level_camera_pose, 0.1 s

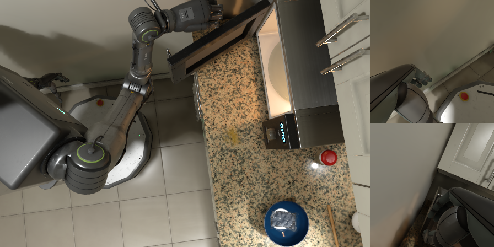R 70 927 443, 41 85 33, 87 -47 13, 30, tips 18 32 148, 25 79 150, 5 80 149, -15 80 145, -33 83 130. L -675 1609 316, 29 87 -39, -6 -39 -92, 114, tips 18 13 147, 25 -124 148, 5 -125 149, -15 -125 145, -33 -123 122. Camera 2098, 0 100 8, 100 0 0
R517732361541585533587453513030t500500500i500500500m500500500r500500500l500500500 L331902329529587461494461408114t500500500i500500500m500500500r500500500l500500500

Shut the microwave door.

R522737354547585525584448515030r500499500
